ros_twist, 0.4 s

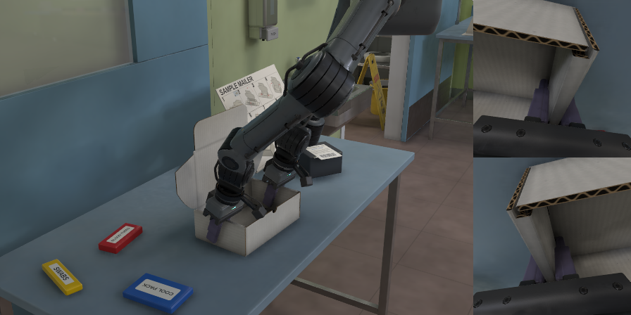R 299 63 880, 29 -18 -94, 54 84 0, 14. L 430 264 879, 29 -19 -94, 54 84 0, 15. Base. Camera 252 1482 1574, 9 -92 -37, -100 -9 -2

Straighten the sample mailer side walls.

right_twist: {linear: {x: 0.018, y: -0.010, z: 0.001}, angular: {x: 0.00, y: 0.00, z: 0.13}}
right_gripper: {position: 0.010}
left_twist: {linear: {x: -0.008, y: 0.005, z: -0.001}, angular: {x: 0.00, y: 0.00, z: 0.14}}
left_gripper: {position: 0.010}
cmd_vel: {linear: {x: 0.000, y: 0.000}, angular: {z: 0.000}}
